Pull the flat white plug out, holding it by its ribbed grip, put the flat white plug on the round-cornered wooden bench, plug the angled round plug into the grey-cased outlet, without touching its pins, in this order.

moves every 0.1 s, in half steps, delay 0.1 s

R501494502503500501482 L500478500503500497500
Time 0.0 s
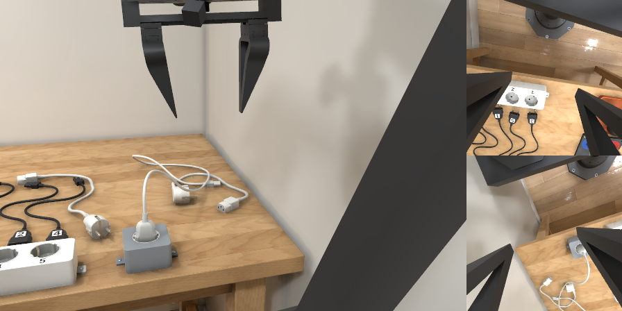C518 R490523353500600499402500479066 L384539331499600499402499480066

R495502510503492503500
R489514521505478509500
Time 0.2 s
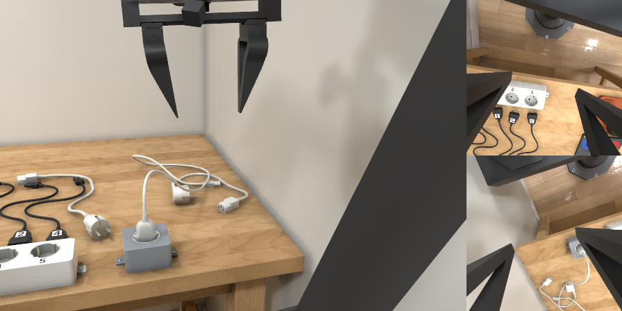C518 R490523353500600499402500479050 L384539331499600499402498480066

R485526533507466512500
R482532539507460514500
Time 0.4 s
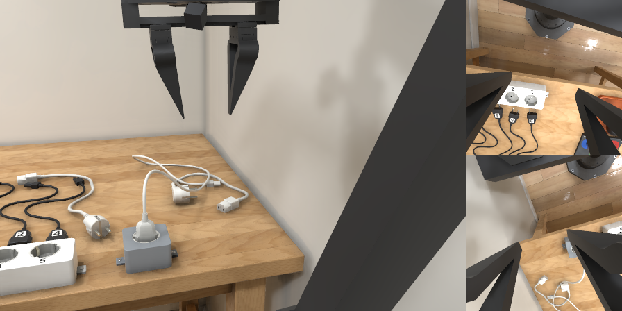C518 R489524355498600500404498472048 L384539331499600499402498480066

R481534541510458515500
R479532540510458515500
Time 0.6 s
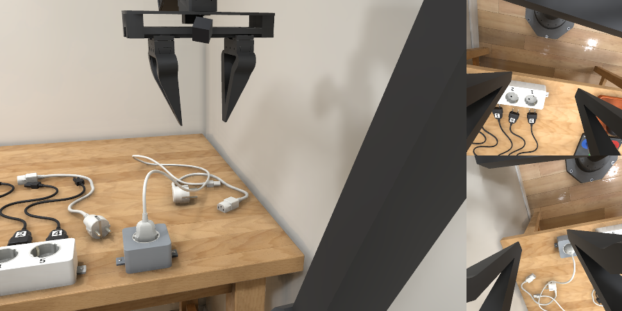C518 R488527358494600501408495461048 L384539331499600499402498480066

R479532540510458515500
R479532540508458516500
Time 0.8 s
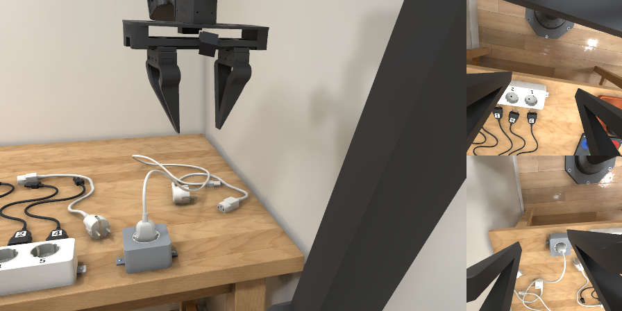C518 R486530361490599503414493449048 L384539331499600499402498480066

R480532539508458516500
R481532541508460516500
